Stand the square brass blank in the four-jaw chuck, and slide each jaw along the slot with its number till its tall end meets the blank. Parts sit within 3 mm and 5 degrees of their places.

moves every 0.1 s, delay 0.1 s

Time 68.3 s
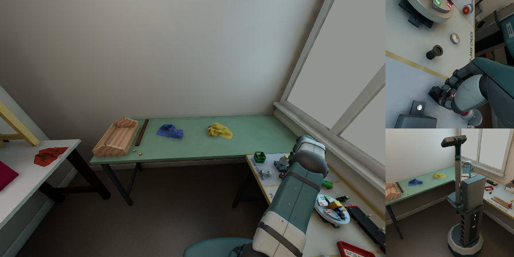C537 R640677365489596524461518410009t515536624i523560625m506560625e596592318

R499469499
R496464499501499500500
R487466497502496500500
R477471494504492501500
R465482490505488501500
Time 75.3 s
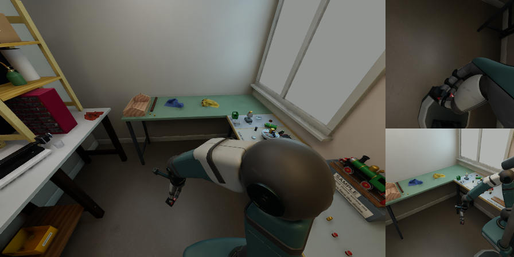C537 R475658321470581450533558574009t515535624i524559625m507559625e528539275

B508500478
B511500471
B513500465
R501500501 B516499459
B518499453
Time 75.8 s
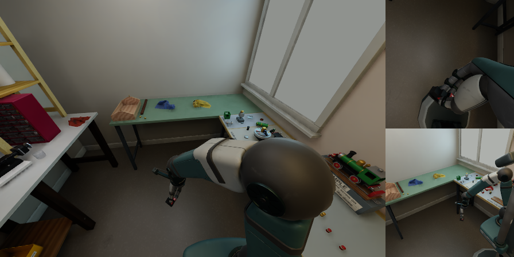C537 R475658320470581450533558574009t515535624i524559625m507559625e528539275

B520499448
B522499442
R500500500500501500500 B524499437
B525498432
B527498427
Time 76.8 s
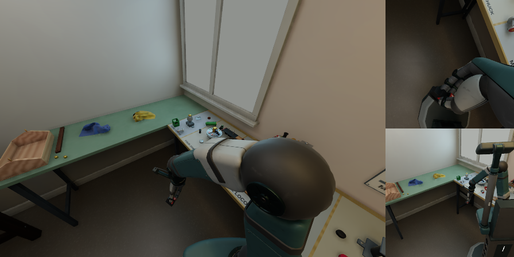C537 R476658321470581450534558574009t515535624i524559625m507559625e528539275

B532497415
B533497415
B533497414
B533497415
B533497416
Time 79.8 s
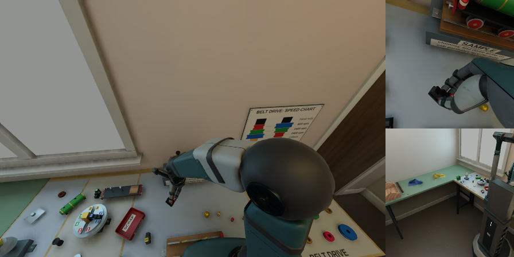C537 R475658320470581450533558574009t516535624i523559625m507559625e528539275

R482493493503486502500
R473491490504480503500
R465490487505475503500
R460491485506471503500
R458493484507470504500
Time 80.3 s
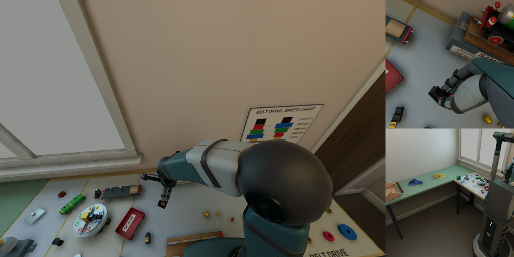C537 R465655317482583447508555583009t516535624i523559625m507559625e526539274

R457496483507470504500t501519493m499491496
R456498482508470504500
R455499481508470504500
R455499480508470504500
R454499479509470505500
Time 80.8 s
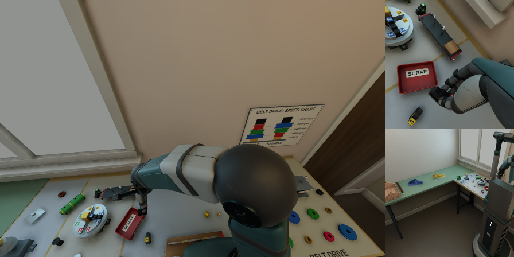C537 R444653309505589455458542580009t515535624i523559625m506559625e517541274

R454499479509471505500
R454499479510471505500
R454500479510471505500
R453500478511471505500
R453500477511472506500
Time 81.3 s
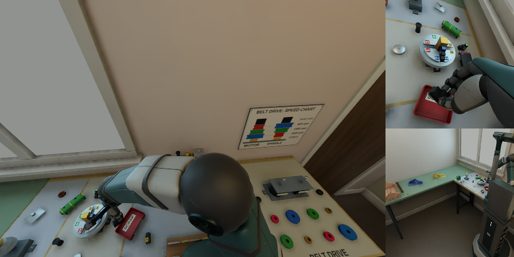C537 R420653299517596478419526552009t515535624i523559625m506559625e506546273

R453501477512472506500
R454506478512473506500
R455512478513474506500
R460517480512477506500
R466519483510481505500
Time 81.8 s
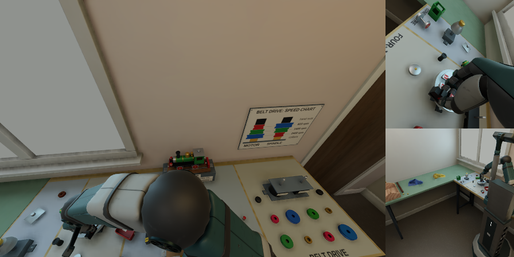C537 R396656290512599507401511509009t515535624i523559625m506559625e492553271

R476516488507487504500
R486510493504492503500
R494504496
R498501498
hold
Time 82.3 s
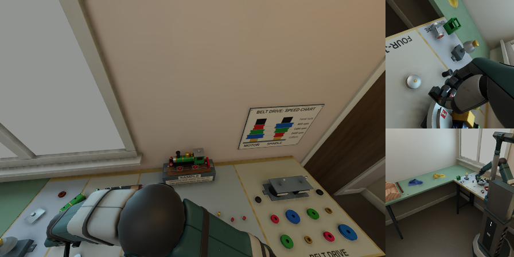C537 R385662285503598520401506489009t515535624i523559625m506559625e484560269

R500500500500500500500
hold
R501501500
R500504501500500499500
R500506501500500498500
R500507502
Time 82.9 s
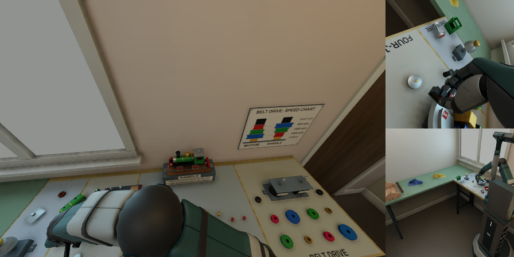C537 R384664285504598520401506489009t515535624i523559625m506559625e483561269

R500505503500501499500
R500503505
R499501505
R499501505
R500501505
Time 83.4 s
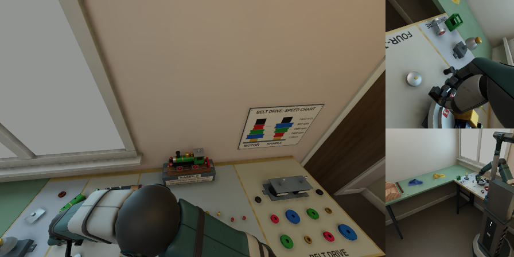C537 R384665287505598520401508489009t515535624i523559625m506559625e482562270

R500501504
hold
hold
hold
R500501504500500500500
R500501508501500500500
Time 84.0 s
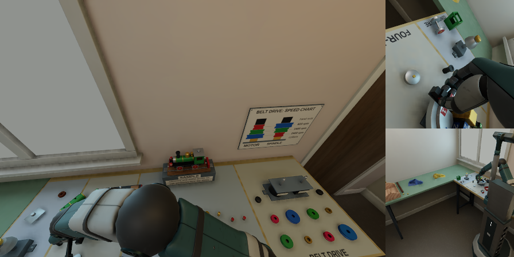C537 R383665288506598520401508490009t515535624i523559625m506559625e481562271

R499501512
R499501515501500500500
R499501515501500500500
R499501513501501500500t501518493m500492496
R499501510
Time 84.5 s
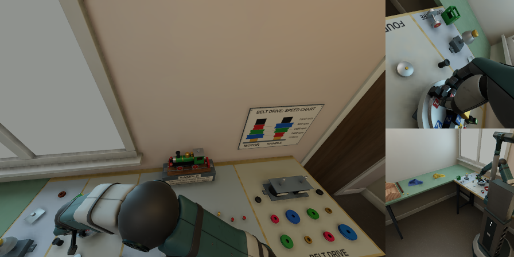C537 R383665294506597522401508490009t515535624i523559625m506559625e481563273

R499501508
R500501505
R500501504
hold
hold
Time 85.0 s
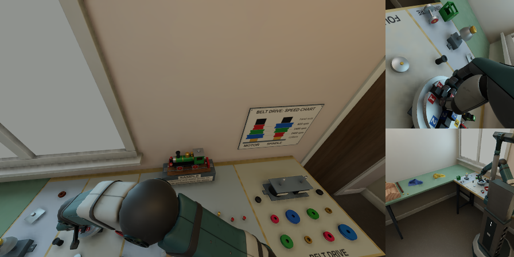C537 R383665298506597523401508491009t514535624i523559625m507559625e480564274

hold
Rt501509497i499495498m499496498
Rt499500500i500499500m500499500
Rt500498500i500502500m500502500
Rt500496500i500504500m500504500
Rt500494500i500507500m500507500
Rt501494500m500507500
Rt501496500i501505500m500506500
Rt501499500i501504500m500501500
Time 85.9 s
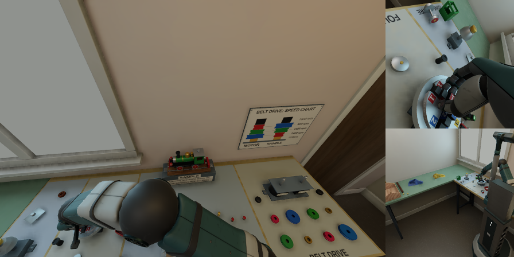C537 R383666298506597523401508491022t514528624i523564625m507566625e480564275

hold
hold
R500496499i500501501
R500491499
R501483499501499500500i500499500
